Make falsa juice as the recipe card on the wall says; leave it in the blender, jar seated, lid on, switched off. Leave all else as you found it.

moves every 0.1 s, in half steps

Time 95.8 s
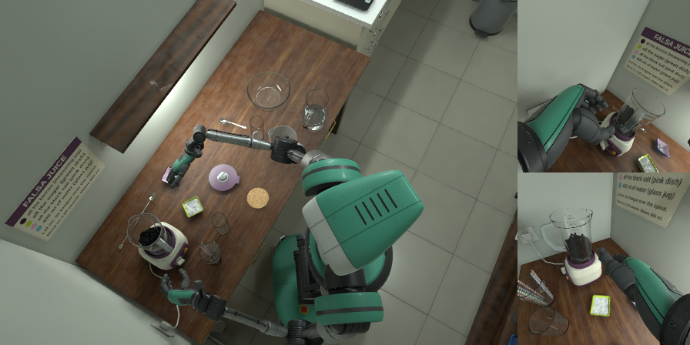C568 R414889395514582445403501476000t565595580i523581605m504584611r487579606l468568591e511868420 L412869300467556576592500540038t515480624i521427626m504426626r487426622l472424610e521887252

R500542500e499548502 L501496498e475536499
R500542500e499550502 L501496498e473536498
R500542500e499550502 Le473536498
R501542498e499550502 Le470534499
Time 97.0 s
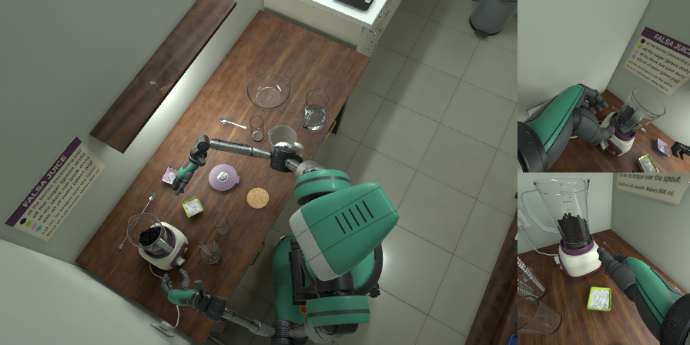C568 R414908395514582444403500476000t565595580i523581605m504584611r487579606l468568591e511892421 L412869300467556576592500540038t515480624i521427626m504426626r487426622l472424610e508904252

hold
hold
hold
Ri500500501
Rt509487508i499503508m500502502r500500501
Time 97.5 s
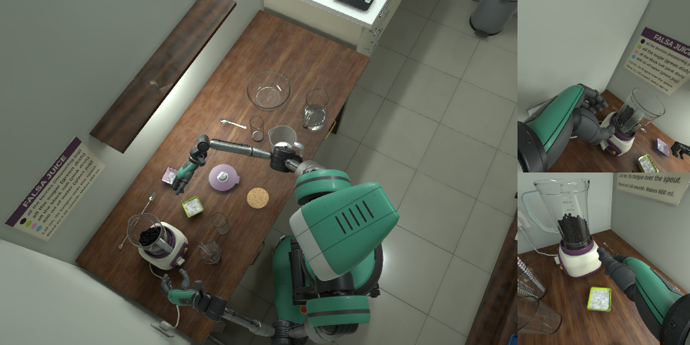C568 R414908395514582444403500475000t565595580i523581605m504584611r487579606l468568591e511892421 L412869300467556576592500540038t515480624i521427626m504426626r487426622l472424610e508904252

Rt510456528i498512517m500505506r500503504l501503504
Rt489427541i498520517m500515512r500515512l502513512
Rt448411534i499519509m500516511r501520513l503526513
Rt447434517m500515507r501522509l502533503
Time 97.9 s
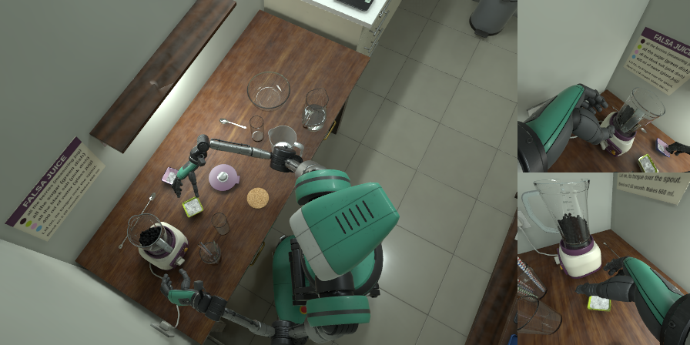C568 R414908395514582445403500475060t556525622i521602624m504598623r487593618l470584604e511892421 L412869300467556576592500540038t515480624i521427626m504426626r487426622l472424610e508904252

Rt464462501l502518499
Rt487486497r500506501
Rt492495498l501501500
hold
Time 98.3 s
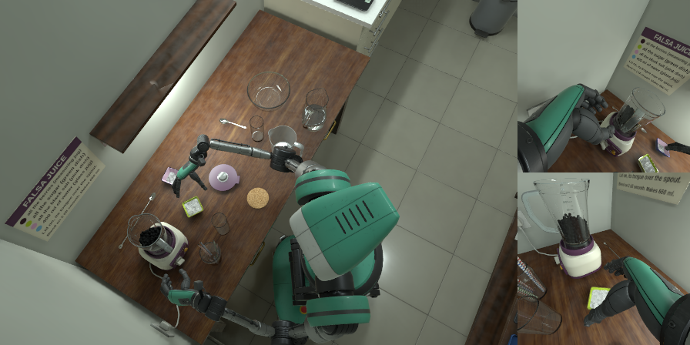C568 R414908395514582444403500475096t517488623i522605624m504606625r488607621l471604603e511892421 L412869300467556576592500540038t515480624i521427626m504426626r487426622l472424610e508904252

R496512495502496501500
R488530489503490502500
R480552482507482504500
R475566476509476505500
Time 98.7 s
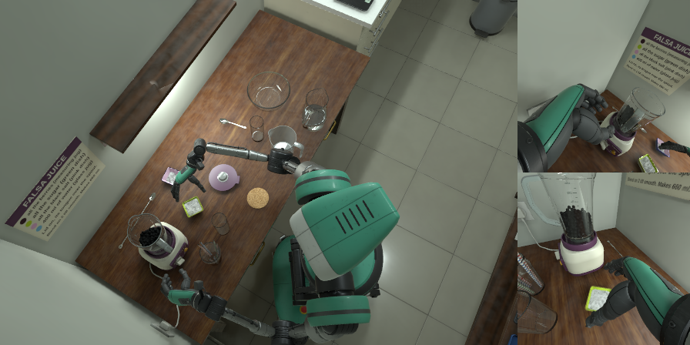C568 R412914393517583448405500469096t515488623i522605624m504606625r488607621l472604602e508892419 L412869300467556576592500540038t515480624i521427626m504426626r487426622l472424610e508904252

R476574474509476505500
R480574475507480504500
R490566481505488503500
R500552488503494502500
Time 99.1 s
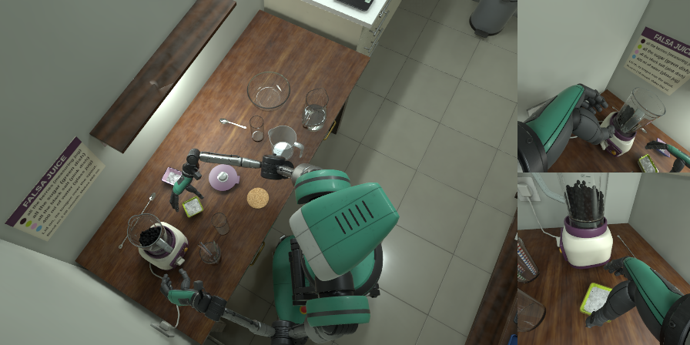C568 R408930388522586455411500455096t515488623i522605624m504606625r488607621l472604602e500892412 L412869300467556576592500540038t515480624i521427626m504426626r487426622l472424610e508904252

R503534495
hold
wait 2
R500500500
hold
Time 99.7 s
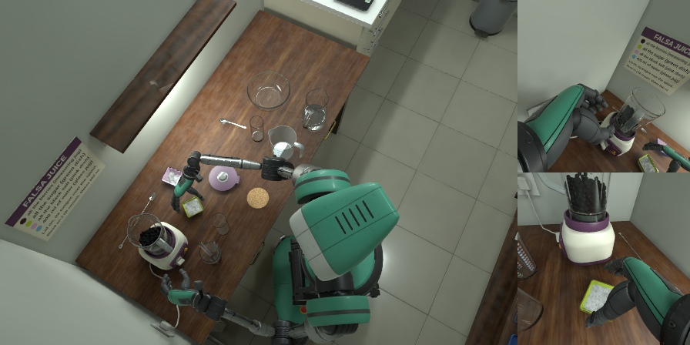C568 R408933388522587455411500455096t515488623i522605624m504606625r488607621l472604602e501893411 L412869300467556576592500540038t515480624i521427626m504426626r487426622l472424610e508904252

hold
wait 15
R504510505
R508520507
R508534502
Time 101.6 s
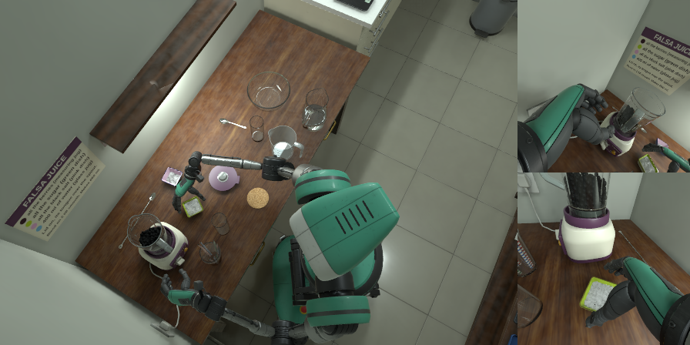C568 R409936389522587455411500455096t515488623i522605624m504606625r488607621l472604602e501893411 L412869300467556576592500540038t515480624i521427626m504426626r487426622l472424610e508904252

R505540496
R505542491
R504534493
R502520497
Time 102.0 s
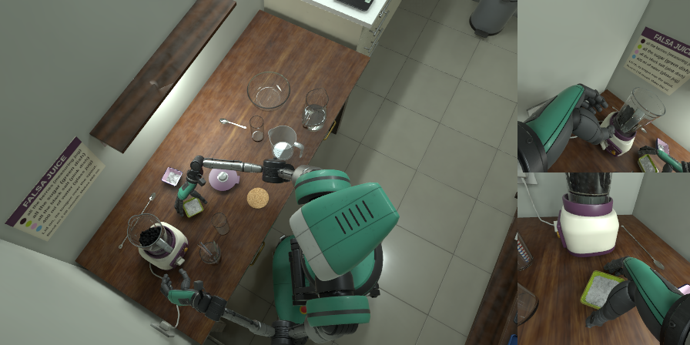C568 R410944387522587455411500455096t515488623i522605624m504606625r488607621l472604602e501895409 L412869300467556576592500540038t515480624i521427626m504426626r487426622l472424610e508904252

hold
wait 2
Rt500508502i499494501m500498500r500497500l500499501
Rt500511502i499491501m500495500r500495500l500497502
Rm500495500r500495500
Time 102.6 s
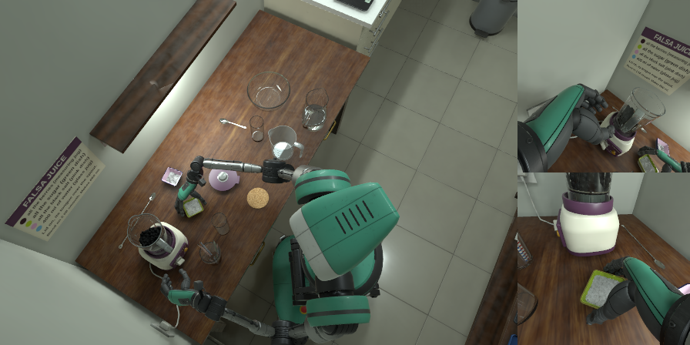C568 R410944387522587455411500455093t516494624i521599625m504604625r488603621l472603603e501895409 L412869300467556576592500540038t515480624i521427626m504426626r487426622l472424610e508904252

Rt499505500i500495500m500495500r500495500l500497501
Rt499504500i500495500m500495500r500495500l500497502
Ri500495500m500495500r500495500l500496502
Rt500504500i500495500m500495500r500495500l500495502
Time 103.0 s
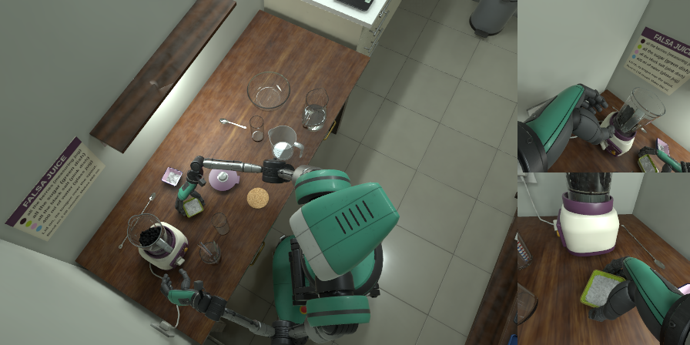C568 R410944387522587455411500455080t515500625i521593625m504598625r488598621l472598606e501895409 L412869300467556576592500540038t515480624i521427626m504426626r487426622l472424610e508904252

Rt500504500i500495500m500495500r500495500l500497501
Rt500501500i500499500m500495500r500495500l500498501
Rt500498500m500495500r500495500l500496502
Rm500495500r500495500l501490502
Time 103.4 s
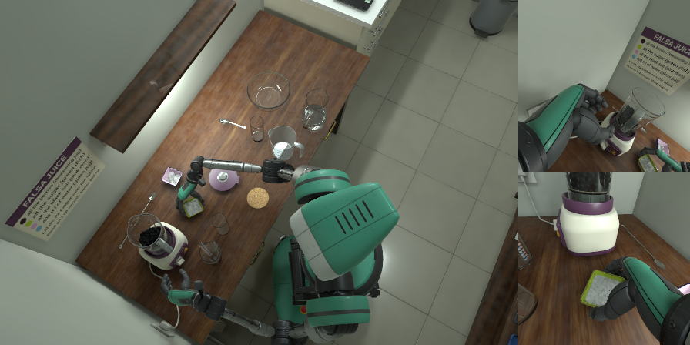C568 R410944387522587455411500455075t515501624i521591625m504591625r488591621l472594608e501895409 L412869300467556576592500540038t515480624i521427626m504426626r487426622l472424610e508904252

Rm500495500r500495500l501497501
Rm500495500r500495500l500496500
Rm500495500r500495500l500495500
Rt500503500i500498500m499500500r500497500l500497500
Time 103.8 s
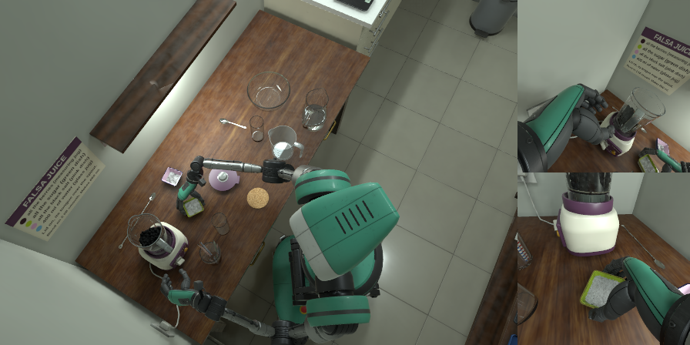C568 R410944387522587455411500455074t515500624i521590625m504586625r488585621l473585609e501895409 L412869300467556576592500540038t515480624i521427626m504426626r487426622l472424610e508904252

Rt501512501i500494501m500499500
Rt501520500i500490500m500497499r500498500
Rt501521500i500489500m500495499r500497500
Rt500520499i500488499m500493499l500499500
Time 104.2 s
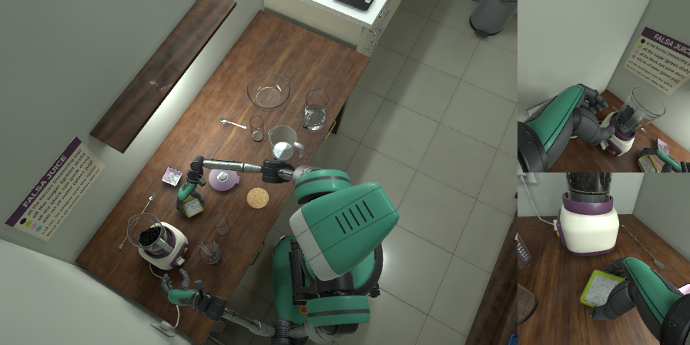C568 R410944387522587455411500455069t515504625i521589625m504586625r488584621l473585609e501895409 L412869300467556576592500540038t515480624i521427626m504426626r487426622l472424610e508904252

Ri500487500r500496500l500498500
hold
Rm500493499
hold
R502498501
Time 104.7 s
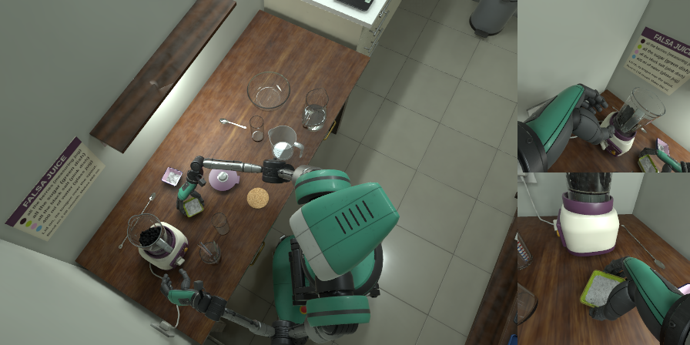C568 R410944387522587455411500455068t515504624i521588625m504586625r488584622l472584609e501895409 L412869300467556576592500540038t515480624i521427626m504426626r487426622l472424610e508904252

R502488501
R500474500
R500456500
R500446500t499519500
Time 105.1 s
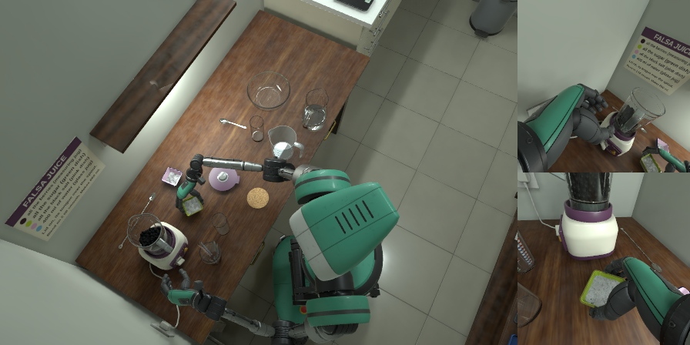C568 R410938387522587455411500455068t515504624i521588625m504586625r488584622l472584609e502895410 L412869300467556576592500540038t515480624i521427626m504426626r487426622l472424610e508904252

R500446500
R500452500
R500470500
hold
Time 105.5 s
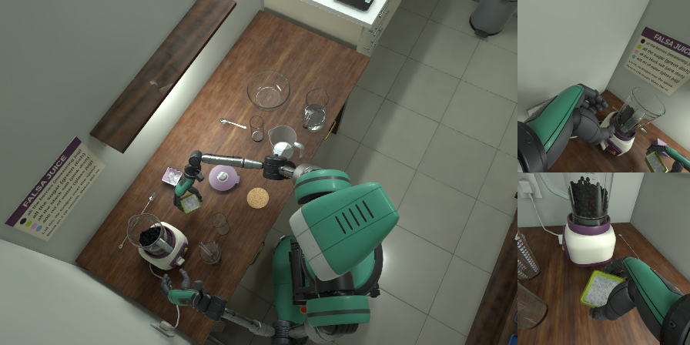C568 R410930387522587455411500455068t515504624i521588625m504585625r488584622l472584609e503894412 L412869300467556576592500540038t515480624i521427626m504426626r487426622l472424610e508904252

hold
R493478496502500501500
R487454490503502502500
R482430487505502503500
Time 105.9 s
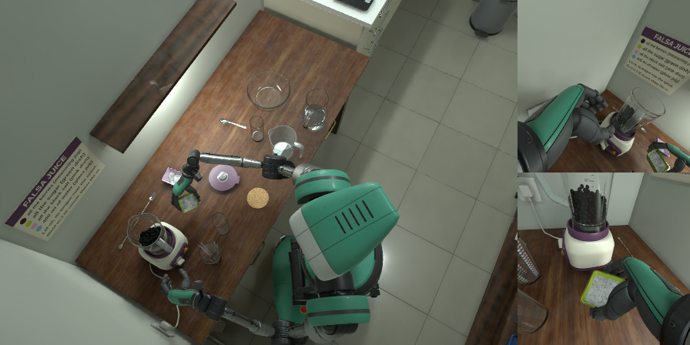C568 R408925386521588457410500456068t515504624i521588625m504585625r488584622l472584609e502893413 L412869300467556576592500540038t515480624i521427626m504426626r487426622l472424610e508904252

R478418485506502501500
R476404486505502503500
R476398486505502503500
R477396487505502503500
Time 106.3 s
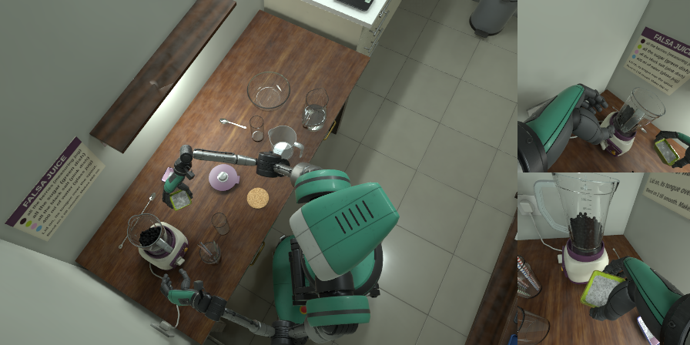C568 R403905384519590460410500457068t515504624i521588625m504585625r488584622l472584609e496887413 L412869300467556576592500540038t515480624i521427626m504426626r487426622l472424610e508904252

R479394488508502502500
R479394488507502504500
R478394490507502504500
R477396487507502504500
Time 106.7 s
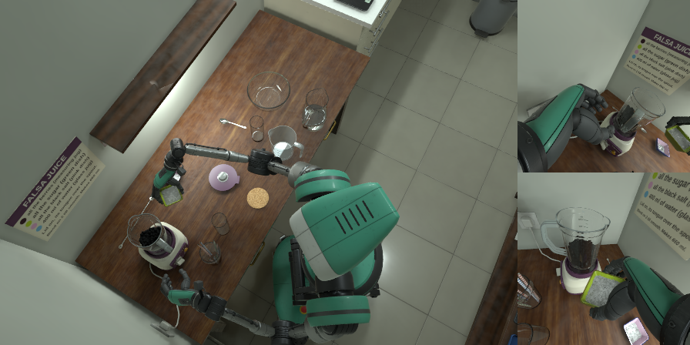C568 R399884382516592464409500459068t515504624i521588625m504585625r488584622l472584609e488878412 L412869300467556576592500540038t515480624i521427626m504426626r487426622l472424610e508904252

R477396484508502502500
R474396481508502502500
R472398477509504505500
R466404467510504506500
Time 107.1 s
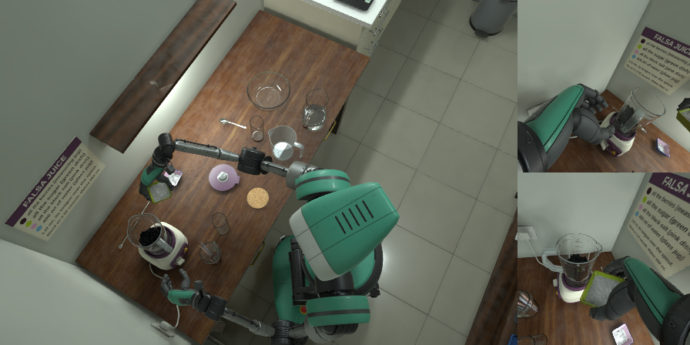C568 R393863378513594469408500461068t515504624i521588625m504585625r488584622l472584609e480864407 L412869300467556576592500540038t515480624i521427626m504426626r487426622l472424610e508904252

R461416455512504507500
R453440438514504508500
R448468426517506507500
R449498424515504506500
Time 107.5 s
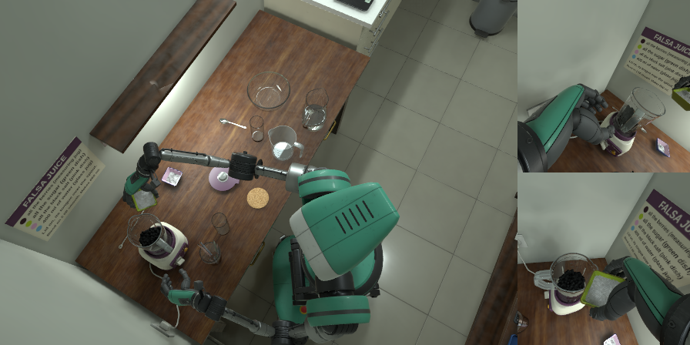C568 R383853365509597478407501464068t515504624i521588625m504585625r488584622l472584609e473849396 L412869300467556576592500540038t515480624i521427626m504426626r487426622l472424610e508904252

R457520431512504507500
R466528446508504507500
R476524461504502505500
R489514480t499520500m501494500
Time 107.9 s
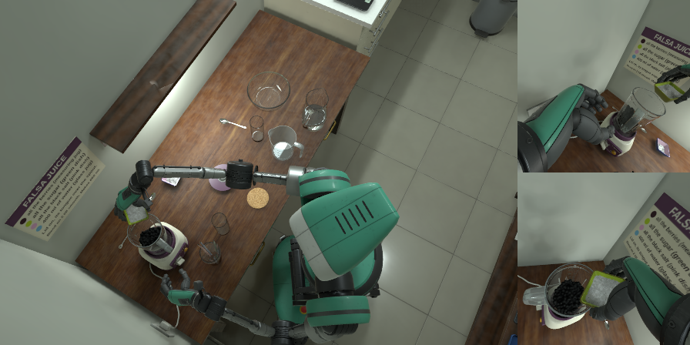C568 R376858356506598483406500465068t515504624i521588625m504585625r488584622l472584609e471845386 L412869300467556576592500540038t515480624i521427626m504426626r487426622l472424610e508904252

R497506494502500501500
hold
hold
hold
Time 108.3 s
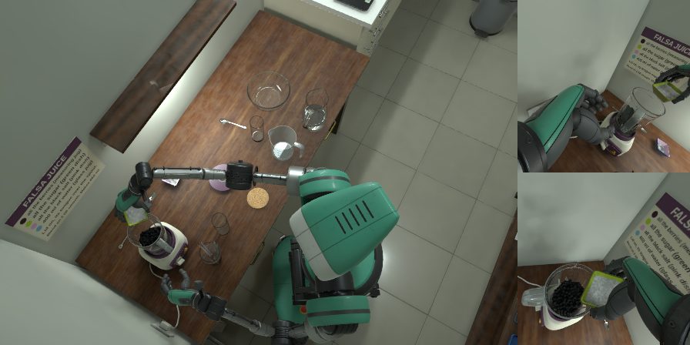C568 R376858355506599484406500465068t514504624i521588625m505586626r488584622l472584609e470845385 L412869300467556576592500540038t515480624i521427626m504426626r487426622l472424610e508904252

hold
hold
hold
R505500499508500502500
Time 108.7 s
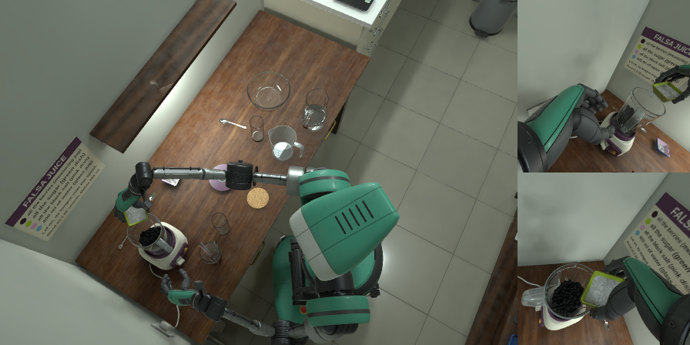C568 R376858355506599484406500465068t514504624i521588625m505586626r488584622l472584609e471845385 L412869300467556576592500540038t515480624i521427626m504426626r487426622l472424610e508904252

R508502498517500507500
R509502496525500510500
R508498493528500512500
R507496492530500513500
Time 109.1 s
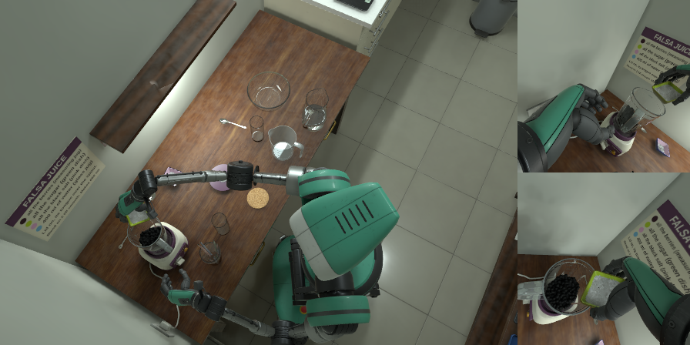C568 R377859355500600499406500465068t514504624i521588625m505586626r488584622l472584609e471848386 L412869300467556576592500540038t515480624i521427626m504426626r487426622l472424610e508904252

R507496492531500511500
R504496493527500509500
R504496493523500509500t501520500l500499500e499494502
R504498493520500509500
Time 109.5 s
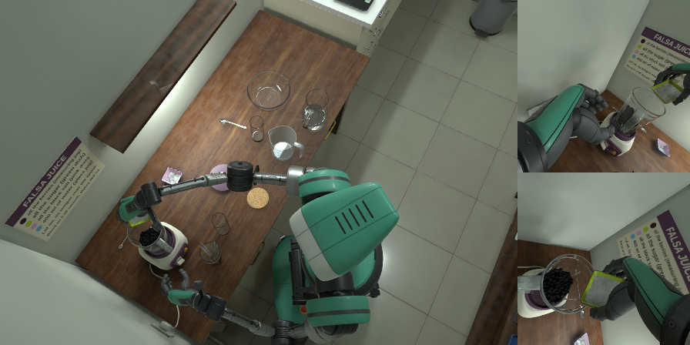C568 R378858354493598520406500466068t514504624i521588625m505586626r488584622l472583609e471849386 L412869300467556576592500540038t515480624i521427626m504426626r487426622l472424610e508904252

R503500495520500509500
R503500495521500508500
R504500493521500508500
R502500492519500507500
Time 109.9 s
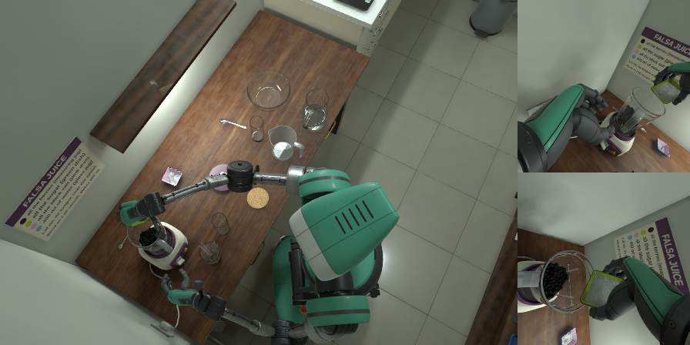C568 R378858354487593534406500466068t515504624i521588625m505586626r488584622l472583609e471849386 L412869300467556576592500540038t515480624i521427626m504426626r487426622l472424610e508904252

R502500492519498507500
R504500493521498508500
R504500493520500509500
R504502493518500508500
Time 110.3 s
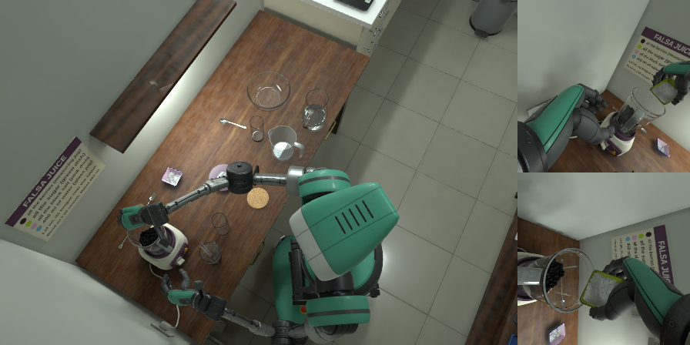C568 R378858353483587546406500465068t515504624i521588625m505586626r488584622l472583609e471850385 L412869300467556576592500540038t515480624i521427626m504426626r487426622l472424610e508904252

R504502493518500508500
R505502491521500508500
R505500491521500508500
R503500490521500508500
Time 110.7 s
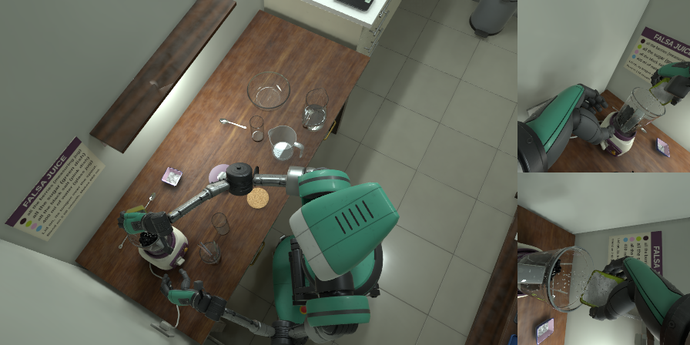C568 R379859351478578559406500465068t515504624i521588625m505586626r488584622l472583609e470850384 L412869300467556576592500540038t515480624i521427626m504426626r487426622l472424610e508904252

R503500490520500509500
R505500491520500509500i499488500m500493499l501500500
R505500491523500509500
R505498491526500511500
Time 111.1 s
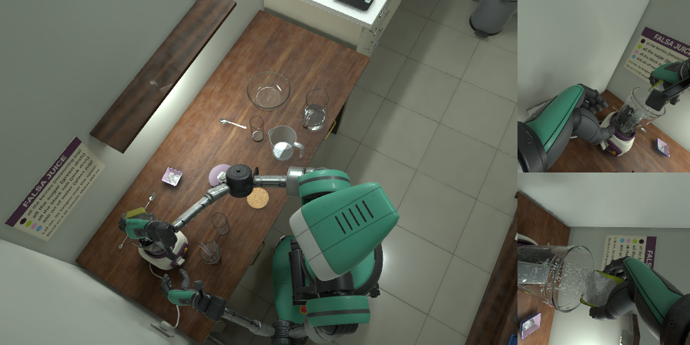C568 R379859350474566570406500465068t515504624i520588625m504585625r488584622l472583609e470851382 L412869300467556576592500540038t515480624i521427626m504426626r487426622l472424610e508904252

R504498489531500511500
R505500487531500511500
R505500487531500511500
R506500490530500513500
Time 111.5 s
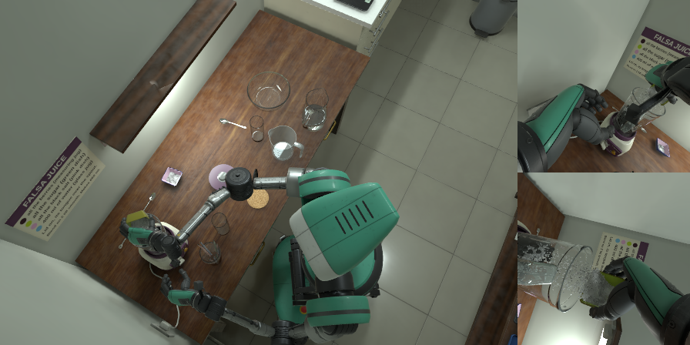C568 R380858348470547583406500465068t515504624i520588625m504585625r488584622l472583609e470851379 L412869300467556576592500540038t515480624i521427626m504426626r487426622l472424610e508904252

R506502490531500514500
R506504490531500514500
R505504487531500511500
R504504489531500511500
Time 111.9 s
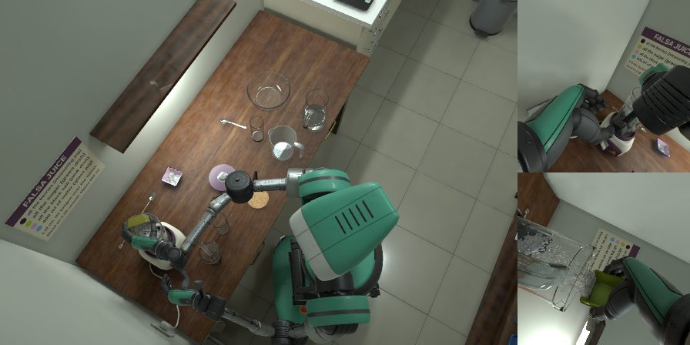C568 R381858346467528590406500466068t515504624i520588625m504585625r488584622l472583609e470852377 L412869300467556576592500540038t515480624i521427626m504426626r487426622l472424610e508904252

R503506490530500513500
R504506493525500510500t499520500l501499500
R504504493519500507500 L500500500
hold
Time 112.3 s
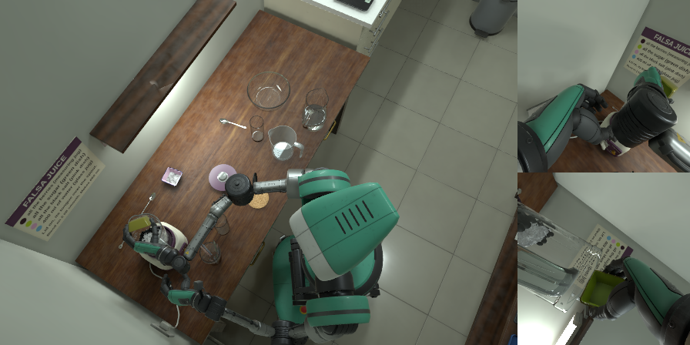C568 R381858344466507594406500466068t515504624i520588625m504585625r488584622l473583609e470853374 L412869300467556576592500540038t515480624i521427626m504426626r487426622l472424610e508904252

R501500498503500502500
hold
hold
hold
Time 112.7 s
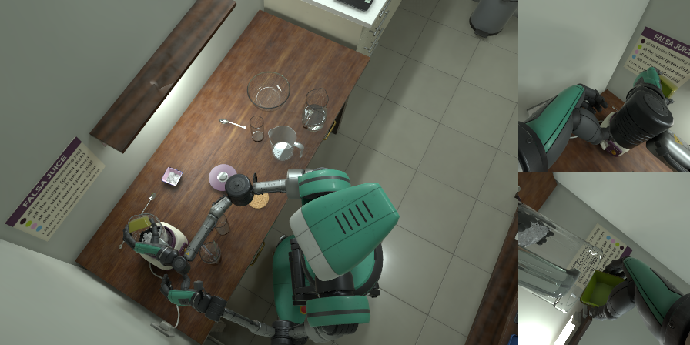C568 R381858344466507594406500466068t515504624i520588625m504585625r488584622l473583609e470854374 L412869300467556576592500540038t515480624i521427626m504426626r487426622l472424610e508904252

hold
hold
hold
hold
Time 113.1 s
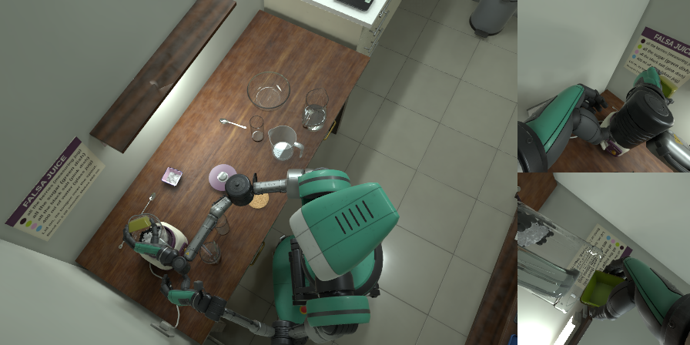C568 R381858344466507594406500466068t515504624i520588625m504585625r488584622l473583609e470854374 L412870300467556576592500540038t515480624i521427626m504426626r487426622l472424610e508904252

hold
hold
hold
hold
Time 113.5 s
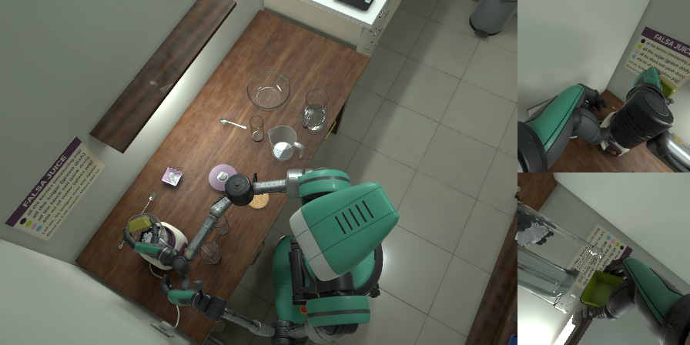C568 R381858344466507594406500466068t515504624i520588625m504585625r488584622l473583609e470854374 L412869300467556576592500540038t515480624i521427626m504426626r487426622l472424610e508904252

hold
R501496503492500498500 L517508491e515504478
R499494506483500493500 L533518482e532512468
R498490508475500490500 L547524471
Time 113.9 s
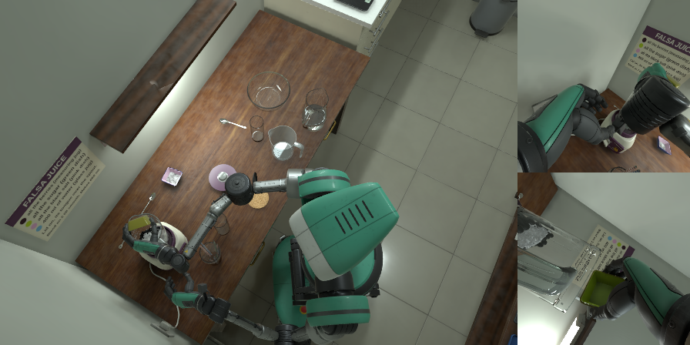C568 R381858345466515593406500466068t515504624i520588625m504585625r488584622l473583609e470853375 L416872298467556576592500540038t515480624i521427626m504426626r487426622l472424610e511905249

R497488510470500487500e499484513 L552526470
R497488512466500487500 L547526474
R496486514464500486500 L536522482
R495490513464500486500 L519512488
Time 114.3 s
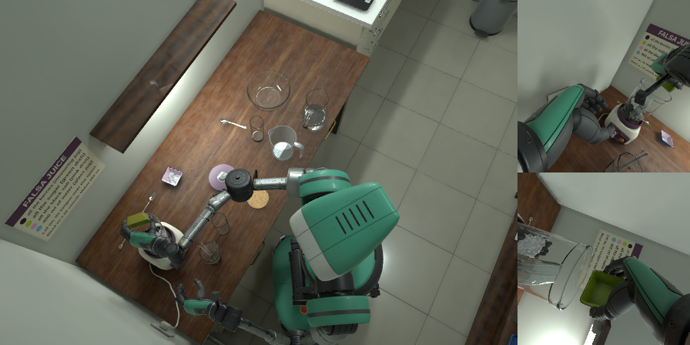C568 R380857347468540586406500465068t515504624i520588625m504585625r488584622l473583609e470851378 L425877292467556576592500540038t515480624i521427626m504426626r487426622l472424610e521909245

R495490513464500486500
R495492513464500486500
R494492515464500486500
R494494515464500486500r501496499l500499500
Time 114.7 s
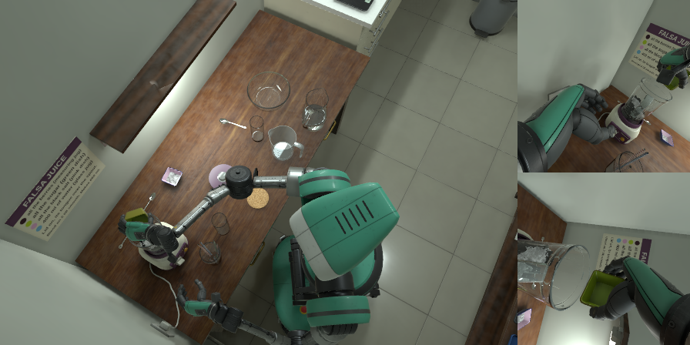C568 R379856350473563573406500465068t515504624i520588625m504585625r488584622l473583609e470850380 L425877292467556576592500540038t515480624i521427626m504426626r487426622l472424610e522910244

R495492516464500486500 L502498501
R496492514464500486500
R495490516464500486500
R496484528468500488500
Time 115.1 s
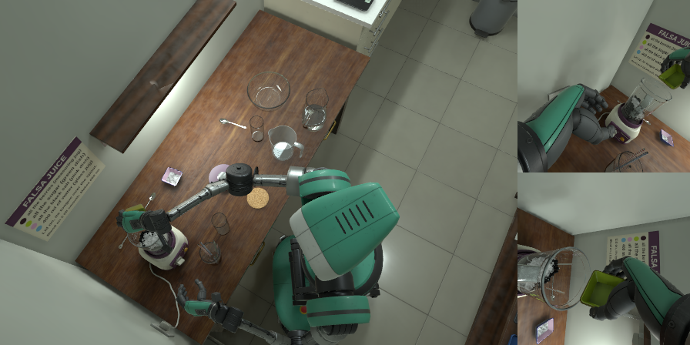C568 R378855352480582554406500465068t515504624i520588625m504585625r488584621l472583609e470849383 L425877292467556576592500540038t515480624i521427626m504426626r487426622l472424610e522910244

R496476544474500489500
R501476570477500491500
R510486591478498490500
R521524591475498488500e519528580
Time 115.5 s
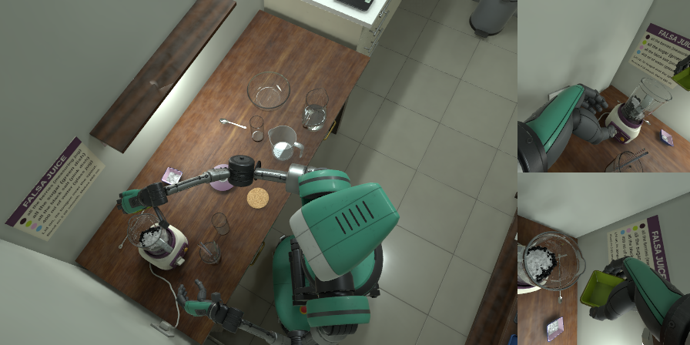C568 R380852367485591539407500464068t515504624i520588625m504585625r488584621l472583609e472849391 L425877292467556576592500540038t515480624i521427626m504426626r487426622l472424610e522910244

R529560577471498486500
R534586557467496485500
R535594543467496485500
R537600533470498485500
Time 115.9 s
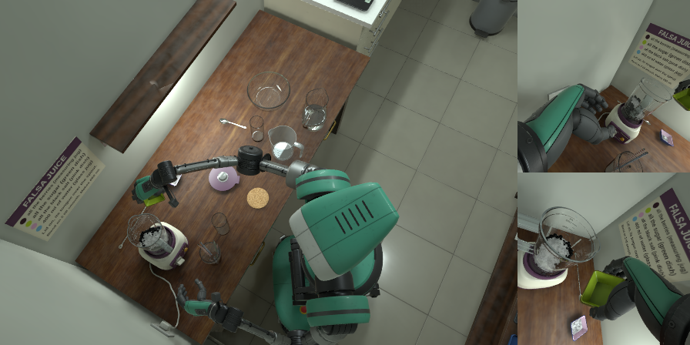C568 R387870377493598517408500462068t515504624i520588625m504585625r488584621l472583609e478861406 L425877292467556576592500540038t515480624i521427626m504426626r487426622l472424610e522910244

R537602528470498485500
R534602524470498485500
R534604522471496486500
R535604520471496486500
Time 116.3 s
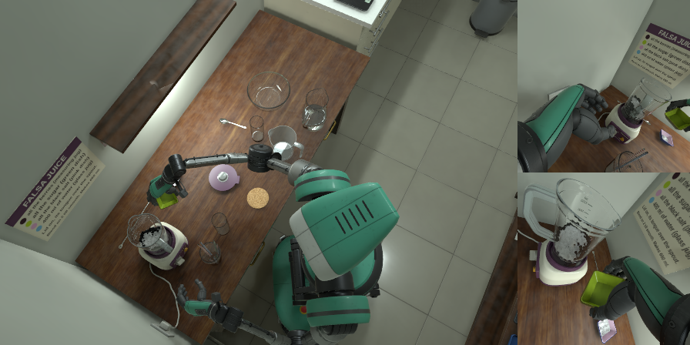C568 R395891381503600496409501459068t515504624i520588625m504585625r488584621l472583609e488874414 L425877292467556576592500540038t515480624i521427626m504426626r487426622l472424610e522910244

R536604518471498486500
R536604518470498487500
R534604517470498487500
R536606518470498485500
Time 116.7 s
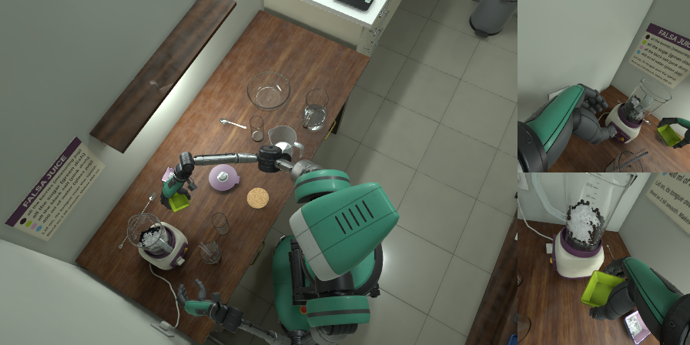C568 R402913384512596476409500458068t515504624i520588625m504585625r488584621l472583609e497884418 L425877292467556576592500540038t515480624i521427626m504426626r487426622l472424610e522910244

R536604518470498485500 L500500500
R535600520471496486500
R529590521474496489500
R522576515482498492500
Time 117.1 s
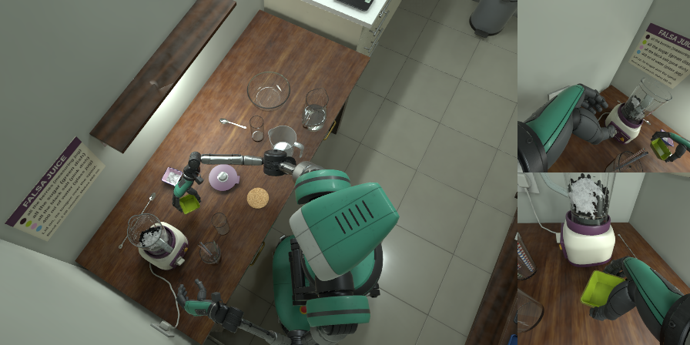C568 R409933387521588457411500455068t515504624i520588625m504585625r488584621l472583609e503891416 L425877292467556576592500540038t515480624i521427626m504426626r487426622l472424610e522910244

R510564506491500495500
R503548502
R502538501500500500500
R500528500
